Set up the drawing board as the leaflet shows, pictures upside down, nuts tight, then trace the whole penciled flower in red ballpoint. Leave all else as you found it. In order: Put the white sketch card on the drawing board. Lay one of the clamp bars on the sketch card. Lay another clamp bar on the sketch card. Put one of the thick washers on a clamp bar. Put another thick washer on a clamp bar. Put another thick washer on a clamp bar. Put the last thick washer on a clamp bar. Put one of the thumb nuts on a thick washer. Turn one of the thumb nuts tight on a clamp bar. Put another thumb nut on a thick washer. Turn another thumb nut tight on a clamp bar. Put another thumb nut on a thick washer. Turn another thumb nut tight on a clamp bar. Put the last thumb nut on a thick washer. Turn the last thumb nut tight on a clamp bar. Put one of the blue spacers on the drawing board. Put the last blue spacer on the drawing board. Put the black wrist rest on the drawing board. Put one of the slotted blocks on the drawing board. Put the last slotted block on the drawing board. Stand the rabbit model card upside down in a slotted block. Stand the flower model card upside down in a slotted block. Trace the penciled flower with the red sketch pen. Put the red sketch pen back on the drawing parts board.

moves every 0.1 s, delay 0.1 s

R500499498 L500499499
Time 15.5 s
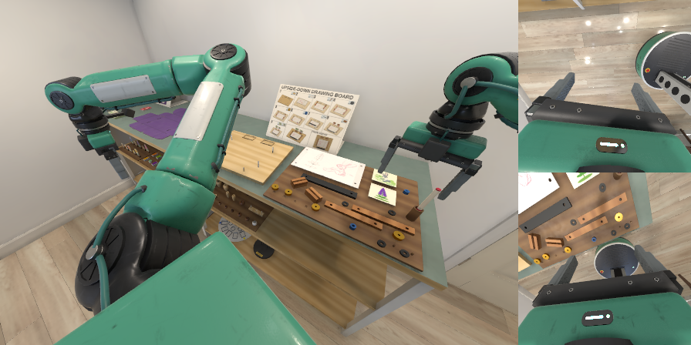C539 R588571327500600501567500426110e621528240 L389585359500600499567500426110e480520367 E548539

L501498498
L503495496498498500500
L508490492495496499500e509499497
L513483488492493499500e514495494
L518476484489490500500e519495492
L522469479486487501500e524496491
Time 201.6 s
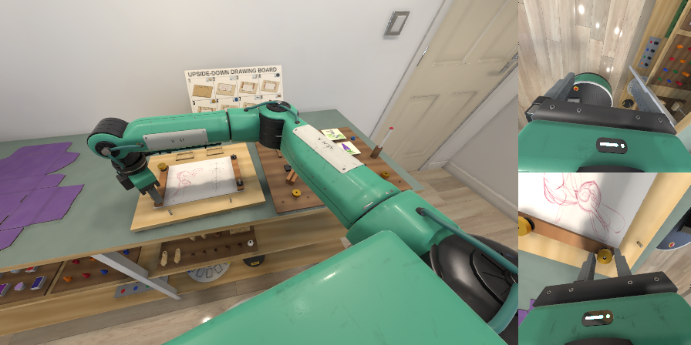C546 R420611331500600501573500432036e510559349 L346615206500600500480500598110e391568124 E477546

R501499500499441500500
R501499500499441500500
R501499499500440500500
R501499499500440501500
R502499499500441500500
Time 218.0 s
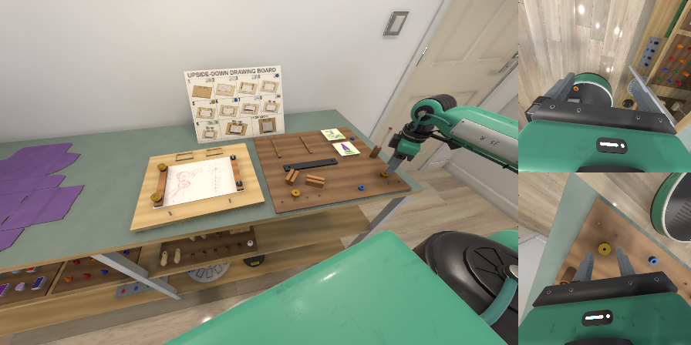C546 R616611362500600500443500418044e653558277 L346615206500600500480500598110e390568124 E477546

R499517500
R500514500
R500509499
R500504499
R500501499500500501460
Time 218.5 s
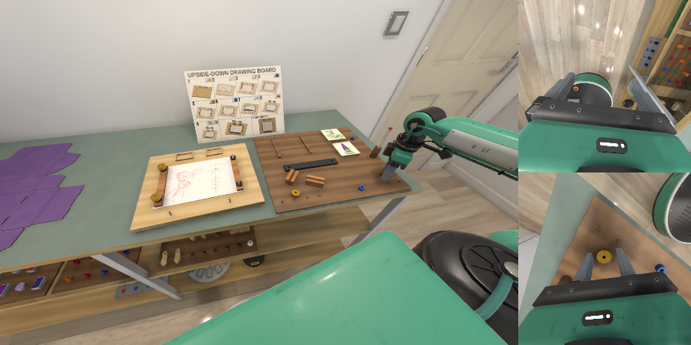C546 R616619362500600500443500418044e653557277 L346615206500600500480500598110e390568124 E477546

R500499500500500501460
R500499500500500500468
hold
R500497499
R500489499
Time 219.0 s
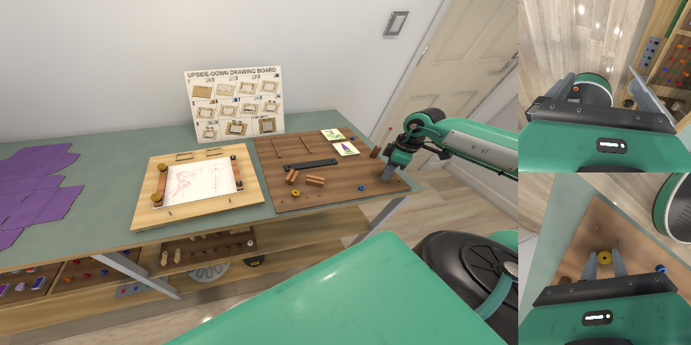C546 R616619362500600500443500418028e653557278 L346615206500600500480500598110e390568124 E477546

R498478500501499500500
R489467501501493500500
R478462502500486500500e498505513
R463471505499478500500
R453484507499471500500
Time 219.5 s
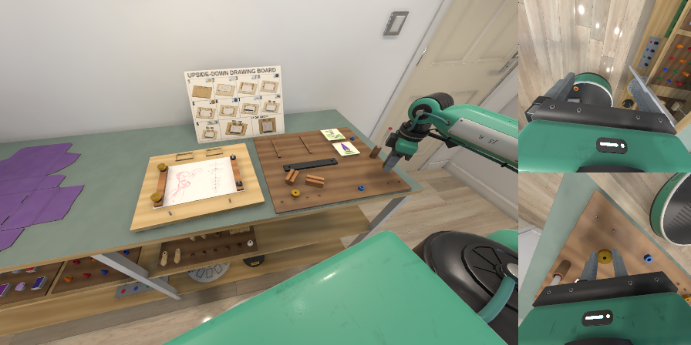C546 R611607362499600501452501412028e652558280 L346615206500600500480500598110e389568124 E477546

R447494507500467500500
R447498507500467500500
R447499506500467500500
R447499506500466501500
R446499506500466501500
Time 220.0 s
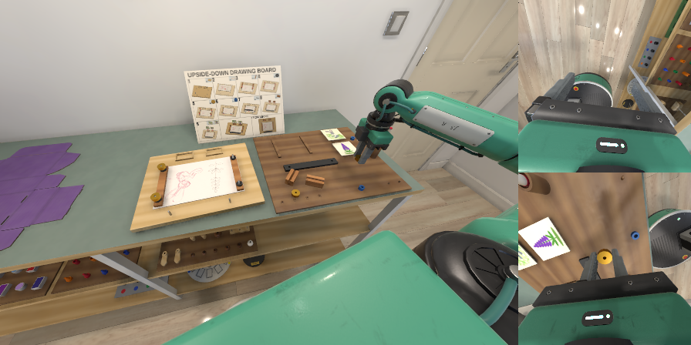C546 R584603366500600500508500400028e646559299 L346615206500600500480500598110e390568124 E477546

R446499506500467500500
R447500506500467500500
R448500507500467501500e472500541
R447499507500467501500e468499541
R447498506501467500500e465499540
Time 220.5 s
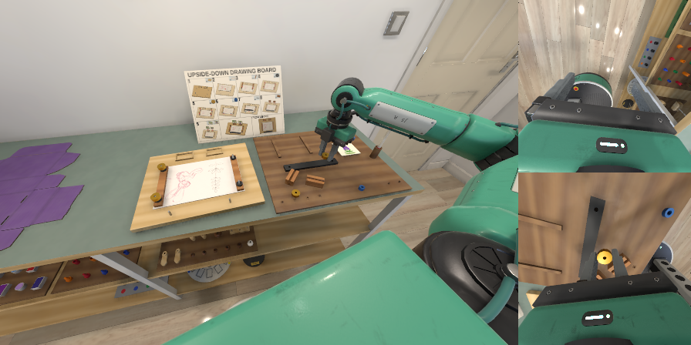C546 R558603369500600500560500420028e633560321 L346615206500600500480500598110e390568124 E477546

R447499506501467500500e462500538
R447499507500467501500
R447500506500467501500
R448500506500467500500
R448499506500467500500
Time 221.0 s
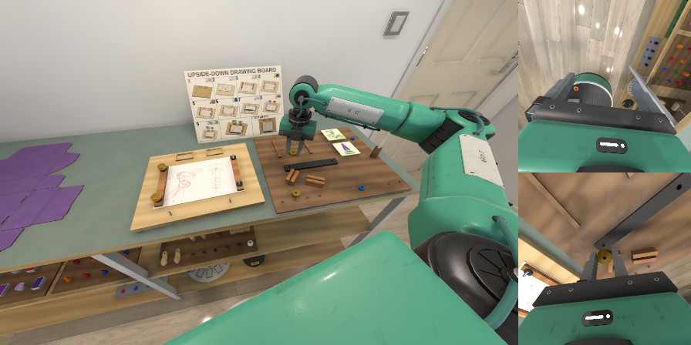C546 R527603374500600500597500476028e613561341 L346615206500600500480500598110e390568124 E477546

R447499506500467501500
R447499506501467501500e451498523
R448499507501467501500e451496520
R448499507501467500500
R449499506500467500500
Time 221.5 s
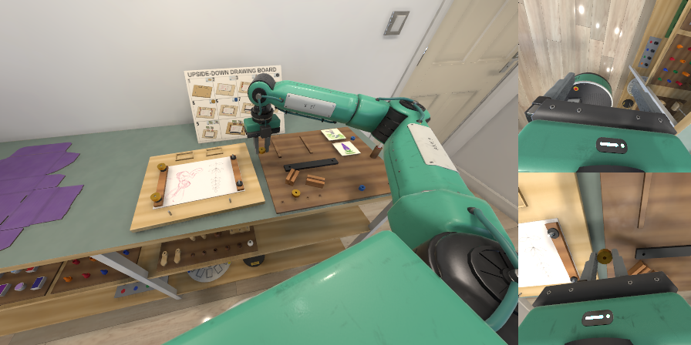C546 R502603377500600500595500530028e587560354 L346615206500600500480500598110e390568123 E477546

R453500506500470501500
R460501505500475501500
R472503503501482501500
R483504502501488501500
R493503501500494501500
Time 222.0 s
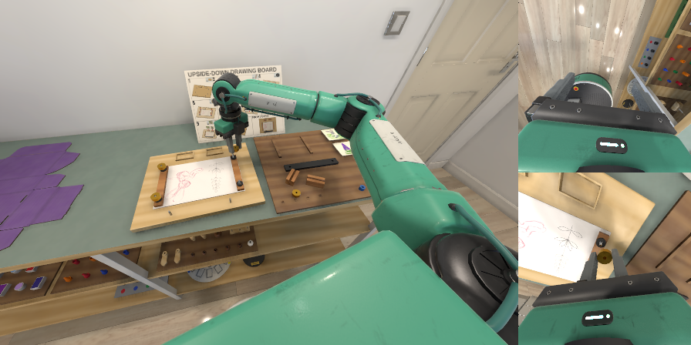C546 R477603380501600500566500575028e565560359 L346615206500600500480500598110e391568123 E477546

R499501500500498500500
hold
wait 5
R501499500
hold
hold
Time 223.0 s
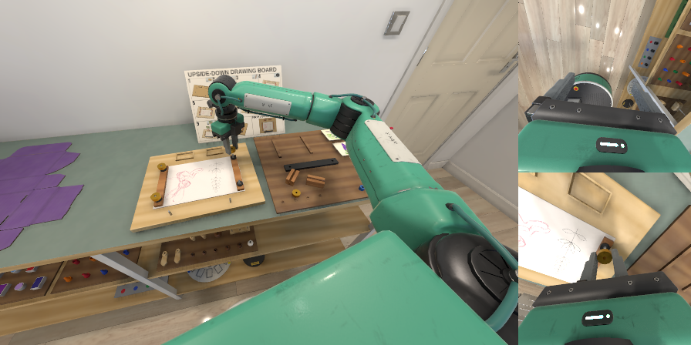C546 R474605381500600500560500580028e563560359 L346615206500600500480500598110e391568123 E477546

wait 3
R502499499
hold
hold
R502499500
hold
hold
R501501499
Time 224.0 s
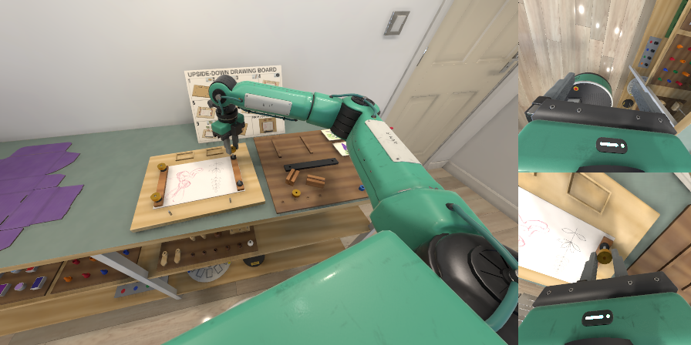C546 R474605381500600500560500580028e563560359 L346615206500600500480500598110e391568123 E477546

R501503499
R502505499
R502505499
R501505499
R501505499
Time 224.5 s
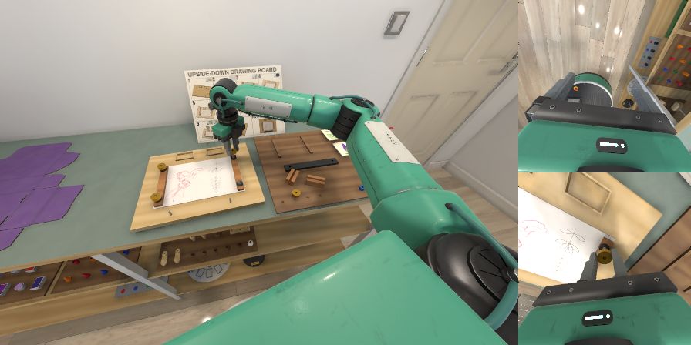C546 R474607381500600500560500580028e564561359 L346615206500600500480500598110e391568123 E477546

R501505500
R501505500
R502506499
R502504499
R502502499
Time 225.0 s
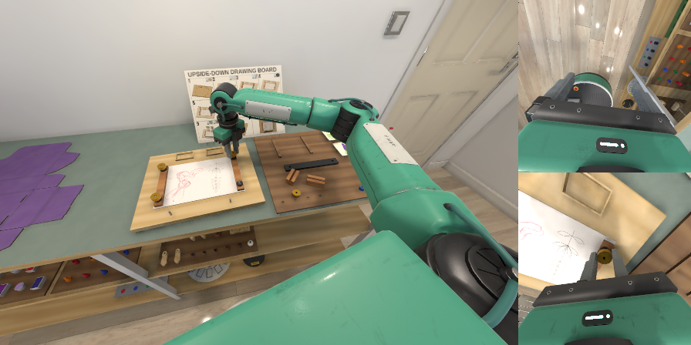C546 R474610381500600500560500580028e564563359 L346615206501600500480500598110e391568123 E477546

hold
hold
R501500499500516500500
R501500499500533500500
R501500499500546500500
R501500500500555500500
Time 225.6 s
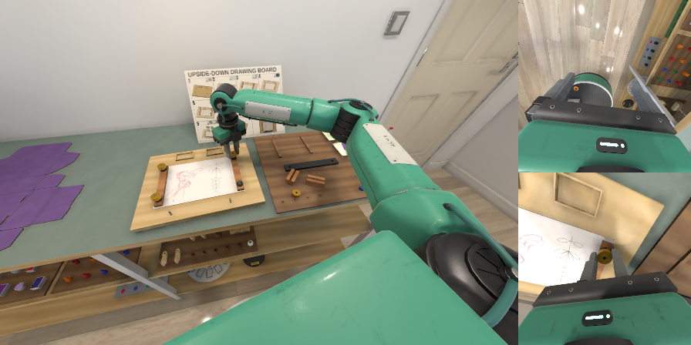C546 R474610381500600500577500564028e563563359 L346615206500600500480500598110e391568123 E477546

R501500500500559500500
R501500500501559500500
R501500500501559500500
R501500500500559500500
R500500500500559500500
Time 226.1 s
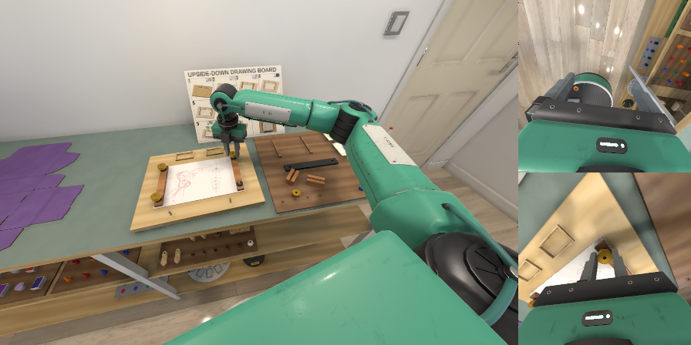C546 R474610381500600501594500466028e563565359 L346615206500600500480500598110e390568123 E477546

R500500500500559500500e499499500
R500500500500559500500
R501500500500559500500
R501500500500559500500
R501500501501559500500
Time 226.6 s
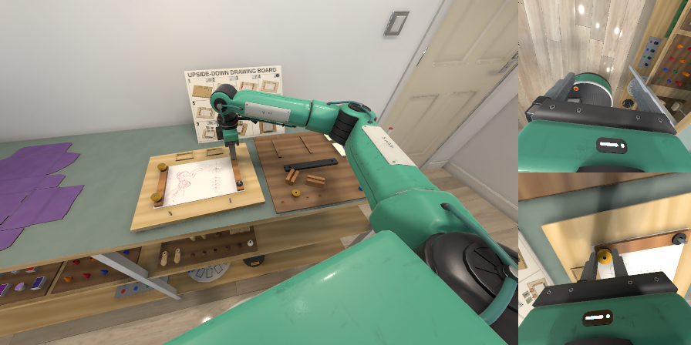C546 R474611381500600500513500401028e563565359 L346615206500600500480500598110e390568124 E477546

R501500501501560500500
R501500501501560500500
R501500501501559500500
R501500501501559500500
R501500501501559500500
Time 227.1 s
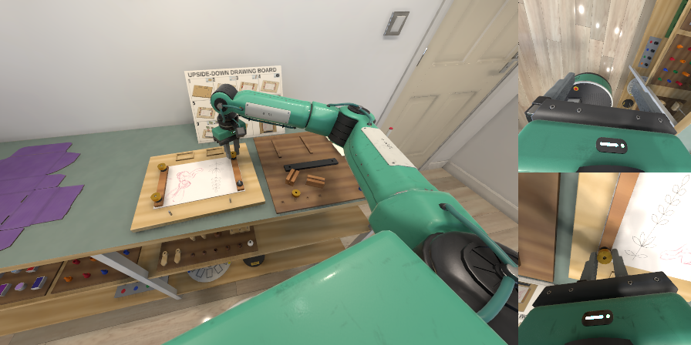C546 R474611381500600500425500434028e563567359 L346615206500600500480500598110e390568124 E477546

R501500501501559500500
R501500501500560500500
R502500501500559500500
R502500500500559500500
R502500500500558499500e499500500
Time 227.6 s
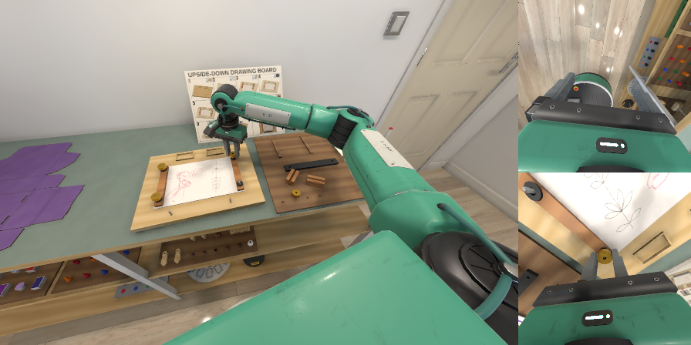C546 R474611381499600500411499546028e563569359 L346615206501600500480500598110e390568124 E477546

R502500500500551499500
R502500500500541500500
R502500500500523500500
R502500500500508500500
hold
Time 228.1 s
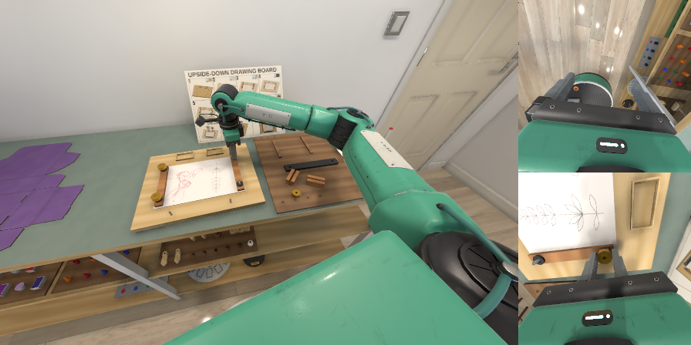C546 R474611381499600501471499596028e563569359 L346615206501600500480500598110e391568123 E477546

hold
R502500500500500499510
R502500500500500499508
hold
hold
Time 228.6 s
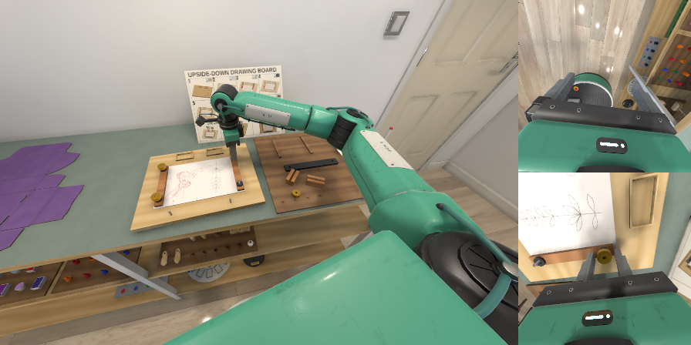C546 R474611381500600500473500596035e563569359 L346615206500600500480500598110e391568123 E477546

R501499499500497501500
R501499499500484501500
R501499500500468500500
R501499500500455500500
R500499499500446500500
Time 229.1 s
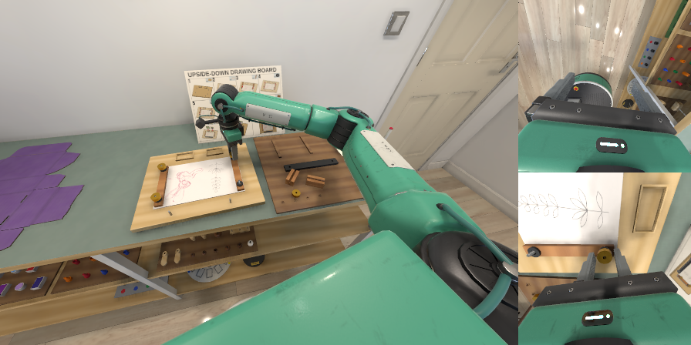C546 R474611381500600500451500587036e563569359 L346615206500600500480500598110e391568123 E477546

R501499499500442500500
R501499500500441501500
R501499500500440501500
R501499499500441500500
R501499499500441500500
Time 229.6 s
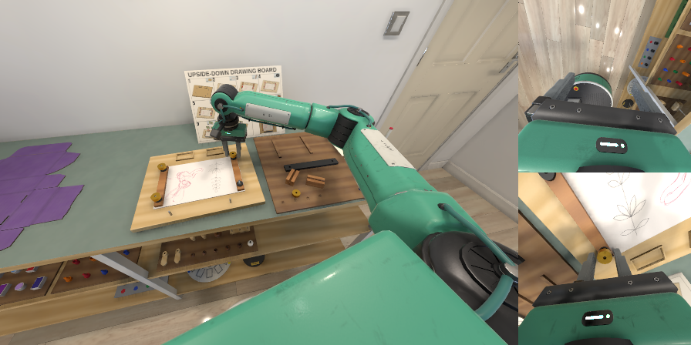C546 R474611381500600500400500501036e563568359 L346615206500600500480500598110e391568123 E477546

R501499500500440500500
R501499500500441501500
R501499499500441501500
R501499499500441500500
R501499500500441500500
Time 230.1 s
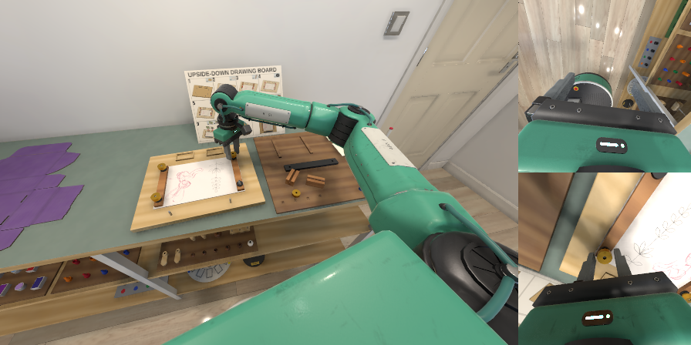C546 R474611381500600500453500412036e563567359 L346615206500600500480500598110e391568123 E477546

R501499500500441500500
R501500500500441501500
R501499499500440501500
R501499499500440500500e501495500
R501499500500441500500
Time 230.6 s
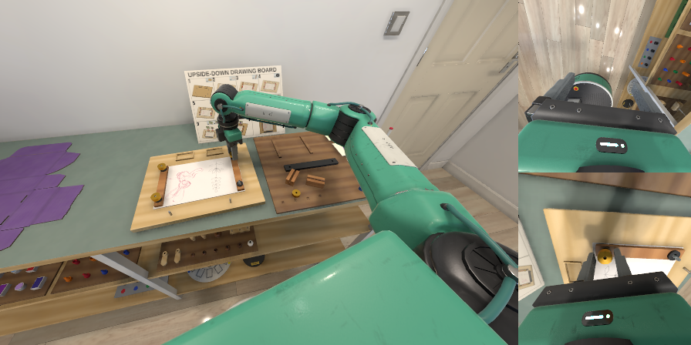C546 R474611381499600501556501417036e564566359 L346615206500600500480500598110e391568123 E477546

R501499500500441500500
R501500499500441500500
R501499499500441500500
R501499500500441500500
R501499500500442500500
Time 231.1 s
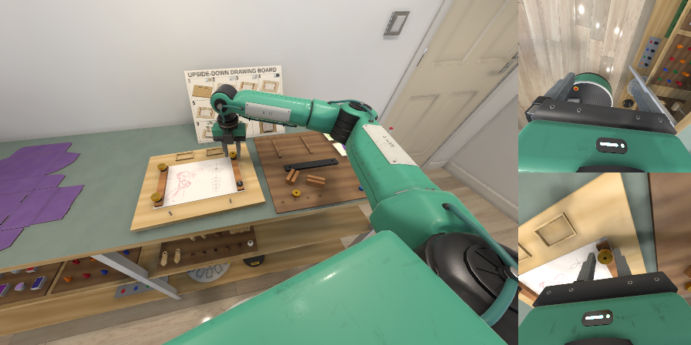C546 R474611381500600501599500511036e564564359 L346615206500600500480500598110e391568123 E477546

R501500499500449500500
R501499499500459500465
R501499500500476500500
hold
hold
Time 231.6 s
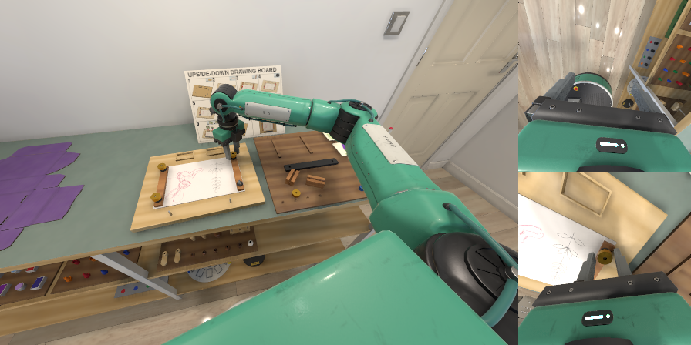C546 R474611381500600500561500580036e563564359 L346615206500600500480500598110e391568123 E477546

hold
hold
hold
hold
R502499499500503500500
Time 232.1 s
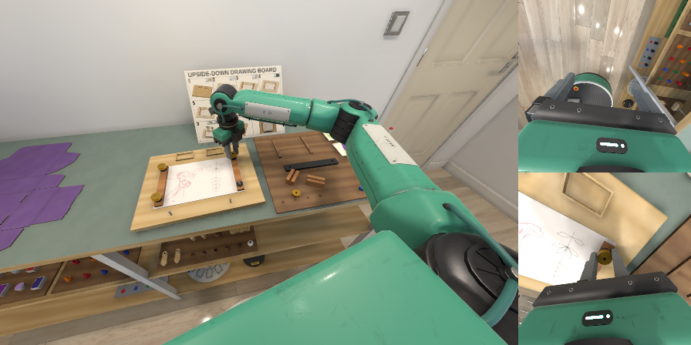C546 R474611381500600500560500580027e563564359 L346615206500600500480500598110e391568123 E477546

R502499499500516500500
R501499499500531500500
R501499499500545500500
R501499499500554500500
R501499499500558500500
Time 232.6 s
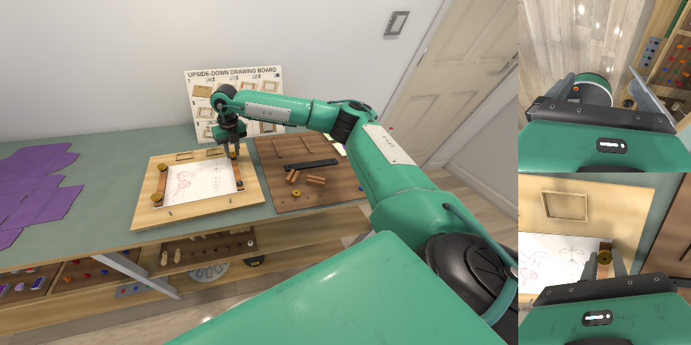C546 R474611381500600501592500540027e563564359 L346615206500600500480500598110e391568123 E477546

R501499499500559500500
R501499499500560500500e500499500
R500499499500559500500
R500499499500559500500
R500499499500559500500
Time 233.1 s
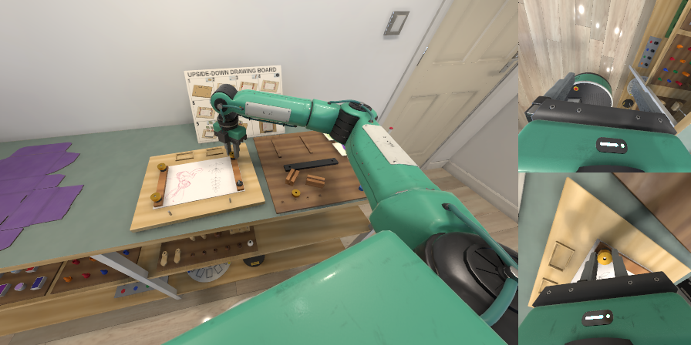C546 R474611381500600501578500437027e563564359 L346615206500600500480500598110e390568123 E477546

R500499499500559500500
R500499499500559500500
R499499499500560501500
R499499500501559501500
R499499500501559500500
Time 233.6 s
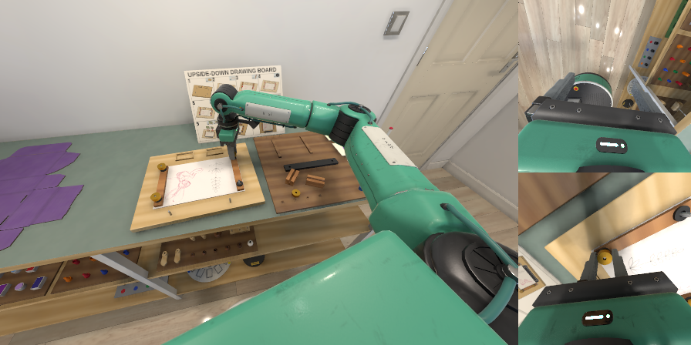C546 R474611381500600500491500400027e563566359 L346615206500600500480500598110e390568123 E477546

R499499500500560500500
R500499500500559501500
R500499501501559501500
R500499501501559500500
R500499501501559500500
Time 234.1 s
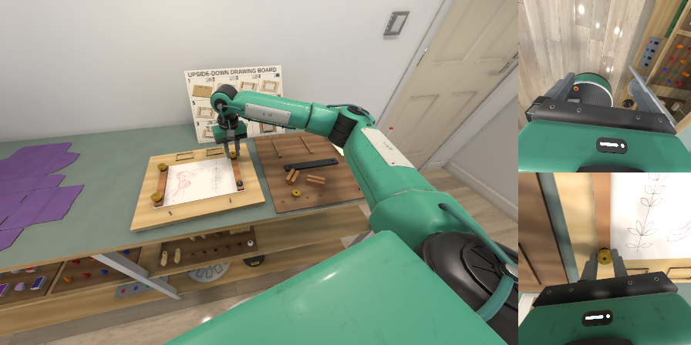C546 R474611381500600500404500472027e563567359 L346615206500600500480500598110e390568124 E477546

R500499501501559500500e499500500
R500500501501560500500
R501500501500560500500
R501500501500558500500
R501499501500551500500
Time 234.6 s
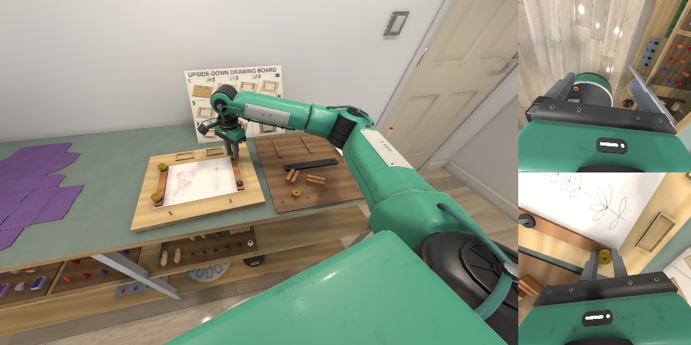C546 R474611381500600500430500572027e563568359 L346615206501600500480500598110e390568124 E477546

R501499500500541500500
R501499500500524500500
hold
hold
hold
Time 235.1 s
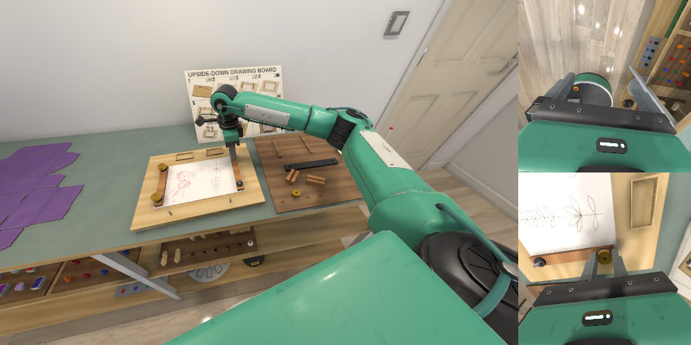C546 R474611381500600500472500596027e563570359 L346615206500600500480500598110e390568123 E477546

R501499500500500500510
R501499500500500500508
hold
hold
R501500500500491500500
R501500500500476500500
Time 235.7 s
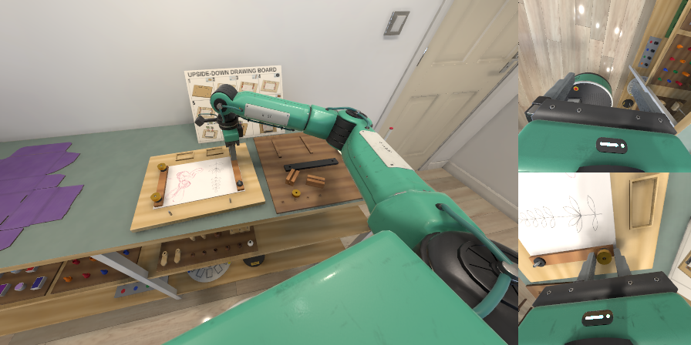C546 R474611381500600500472500596035e563570359 L346615206500600500480500598110e391568123 E477546

R502499499500461500500
R502499499500450500500
R501499500500443501500
R501499500500441501500
R501499499500441501500
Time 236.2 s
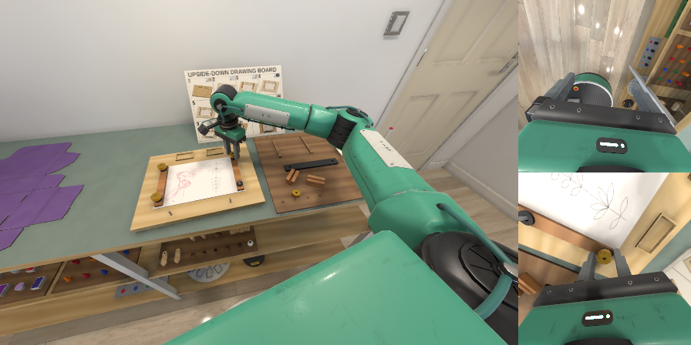C546 R474611381500600500415500553035e563569359 L346615206500600500480500598110e391568123 E477546

R501499499500441500500
R501499500501441500500
R501499500500441500500
R501499499500441500500
R501499499500441501500
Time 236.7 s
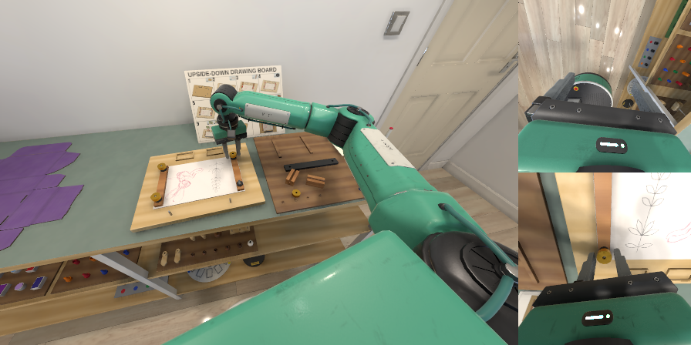C546 R474611381500600501414501450035e563567359 L346615206500600500480500598110e391568123 E477546

R501499500500441501500e502495500
R501499500500441500500
R501499500500440500500
R501500499500441500500
R501499499500441500500
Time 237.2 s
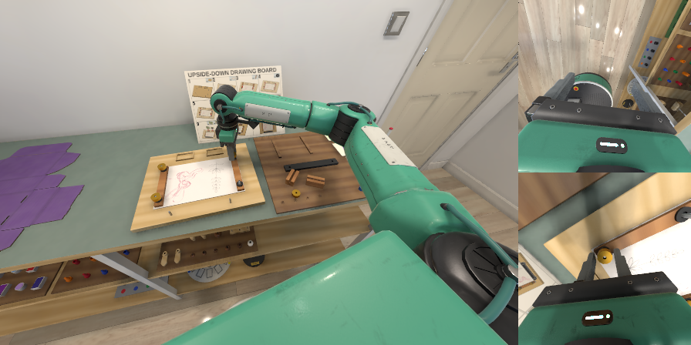C546 R474611381500600501505501400035e563566359 L346615206500600500480500598110e391568123 E477546

R501499499500441500500
R501499500500441500500
R502499500500441500500
R502499499499441500500
R501499499499441500500
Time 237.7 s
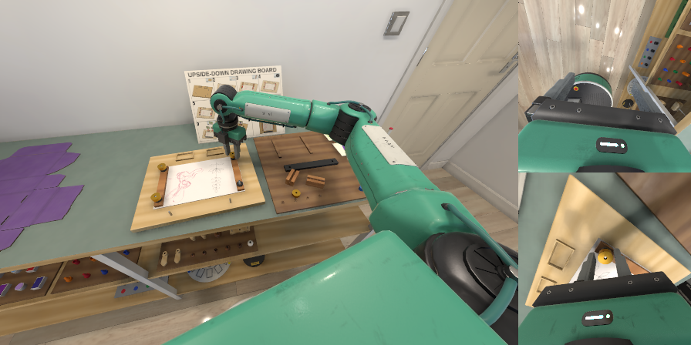C546 R474611381500600501586501448035e563565359 L346615206500600500480500598110e391568123 E477546

R501499500500441500500
R501500500500440500500
R501500499500445500500
R501499499500454500500
R501499500500468500465
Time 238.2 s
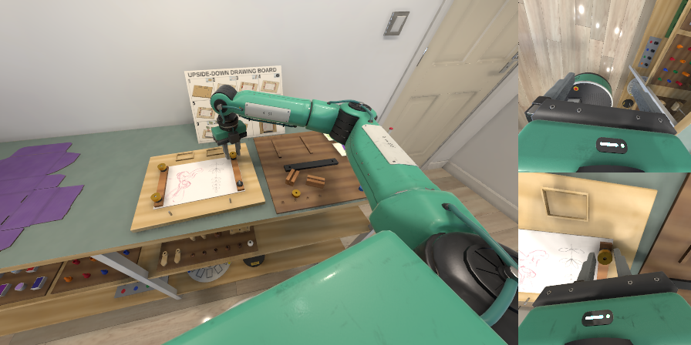C546 R474612381500600500580500559035e563564359 L346615206500600500480500598110e391568123 E477546

R502499500500485500500
hold
hold
R501499499500509500500
R501499499500523500500
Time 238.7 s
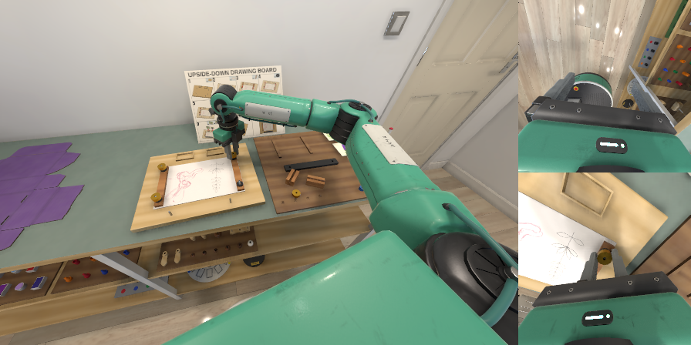C546 R474611381500600500560500580027e563564359 L346615206501600500480500598110e391568123 E477546

R501499499500539500500
R501499499500551500500
R501499499500557500500e500499500
R501499499501558500500
R501499499501559500500
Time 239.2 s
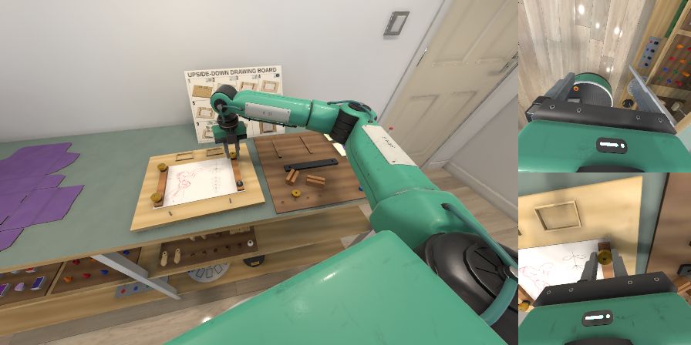C546 R474611381500600500598500519027e563564359 L346615206500600500480500598110e391568123 E477546

R501499499500560500500
R500499499500559500500
R500499499500559500500
R500499499500559501500
R500499499500560501500
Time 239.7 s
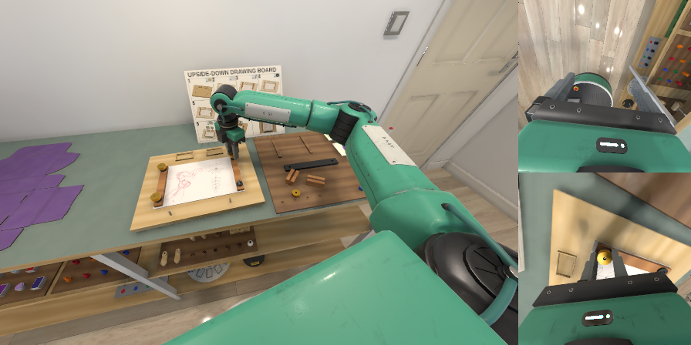C546 R474611381500600501563500422027e563565359 L346615206500600500480500598110e390568123 E477546

R500499499500559500500
R499499500500559500500
R499499500501559500500
R499499500501560501500
R500499500501559501500
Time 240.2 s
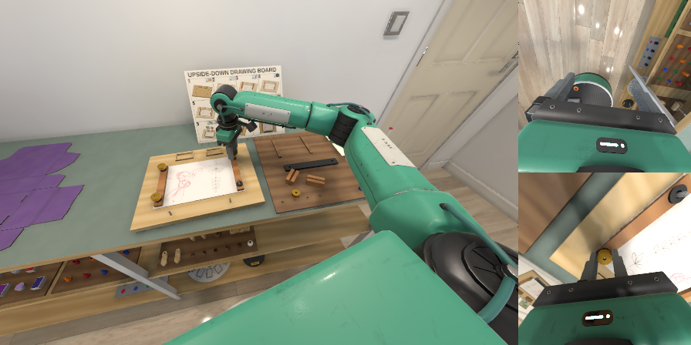C546 R474611381500600500460500408027e563566359 L346615206500600500480500598110e390568123 E477546

R500499501501559500500e499500500
R500499501501559500500
R500499501501560500500
R500499501501560500500
R500499501501559500500
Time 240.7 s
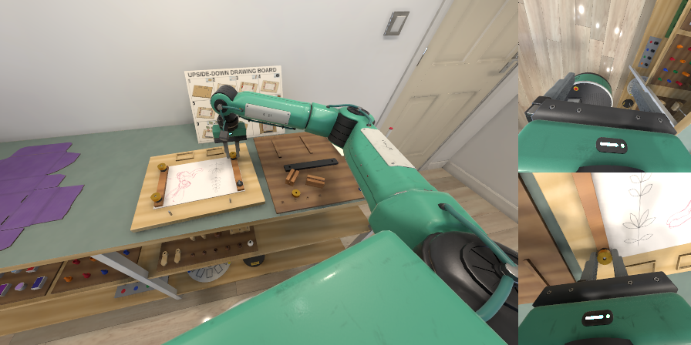C546 R474612381500600500402500482027e563568359 L346615206500600500480500598110e390568124 E477546

R500499501501559500500
R501499501501559500500
R501499501500554500500
R501499501500547500500
R501499500500533500500
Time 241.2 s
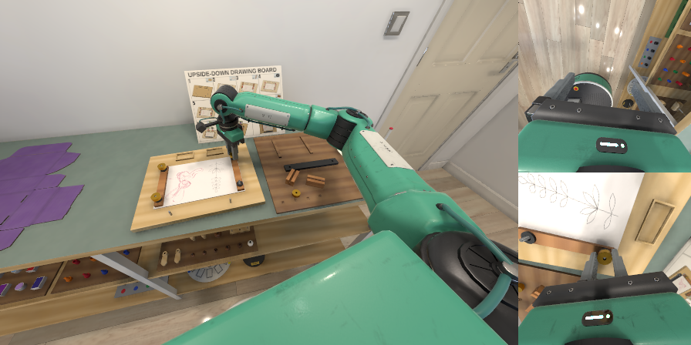C546 R474612381500600500445500584027e563570359 L346615206501600500480500598110e391568123 E477546

R501499500500515500500
hold
hold
R501499500500500500510
R501499500500500500509
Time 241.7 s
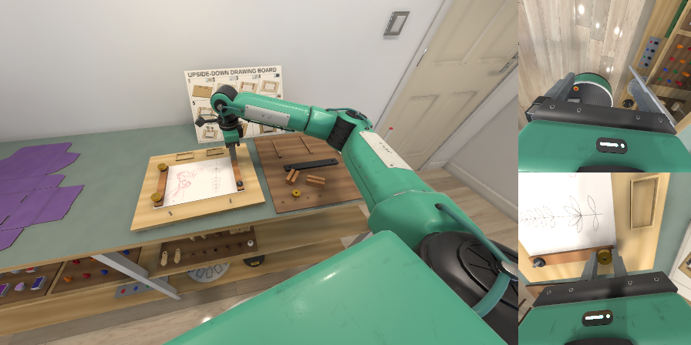C546 R474612381500600500472500596027e563570359 L346615206500600500480500598110e391568123 E477546

hold
hold
R502499500500498500500
R502499500500485500500
R501500499500469500500
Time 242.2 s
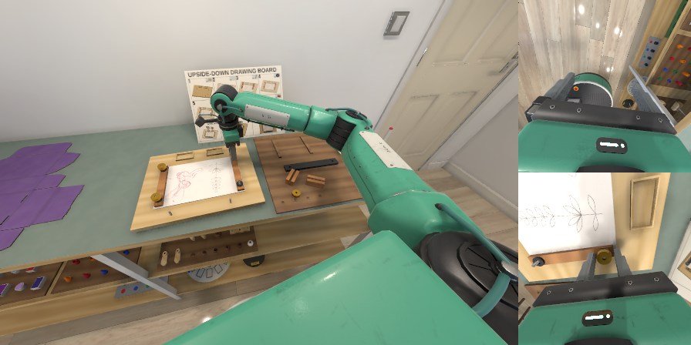C546 R474611381500600500469500595036e563570359 L346615206500600500480500598110e391568123 E477546

R501500499500454500500
R501499499500445500500
R501499500500442501500
R501499500500441501500e502495500
R501499500500441500500
